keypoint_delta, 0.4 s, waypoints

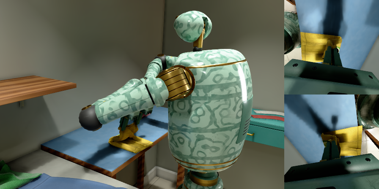R -11 466 1259, -23 96 14, 76 27 -59, 3. L -77 466 1174, -23 96 14, -75 -27 60, 5. Base. Camera 566, 1 25 97, 100 -4 0

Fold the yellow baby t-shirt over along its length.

R501477500497497501490496507 L500476500490496507496501502 B500500500
